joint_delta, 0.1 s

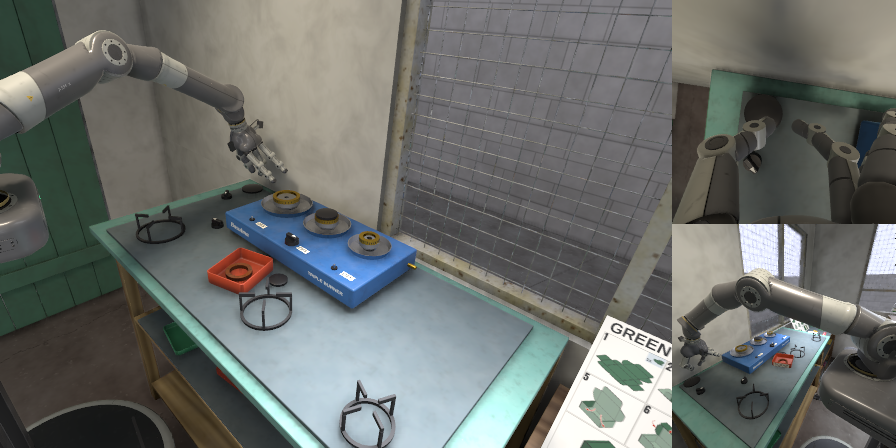R joints -34 65 -20 56 6 50 78, 815 316 975, 33 7 -94, 25 -97 2, 21, tips 0 -24 176, 30 124 157, 0 21 178, -30 125 157. Torso joints 867. Base. Camera 193 -949 1515, 55 68 -48, 79 -61 5

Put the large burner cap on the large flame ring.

R469540459453499528596546t500477500i500500500m500525500r500500500 B500500500
